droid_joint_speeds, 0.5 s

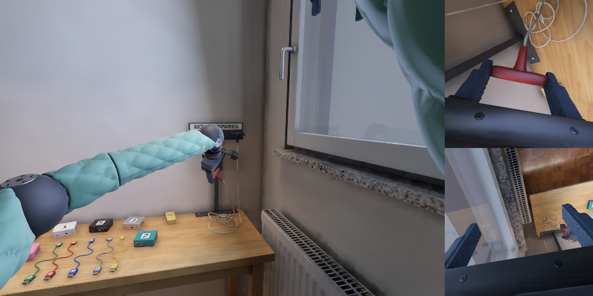R joints 161 -16 123 65 28 114 138, 617 -410 1532, 0 0 -100, 0 100 0, 110. L joints 102 4 -84 61 -107 73 -74, 1017 -197 1054, 57 -19 -80, -56 63 -54, 69. Torso joints 465. Camera 153 -22 1285, 96 -23 -14, -23 -97 0

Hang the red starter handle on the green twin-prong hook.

[0.00, 0.00, 0.00, 0.00, 0.00, 0.00, 0.00, 0.00, 0.35, -0.21, -0.31, -0.21, -0.39, -0.18, -0.98, 0.46, 0.000]
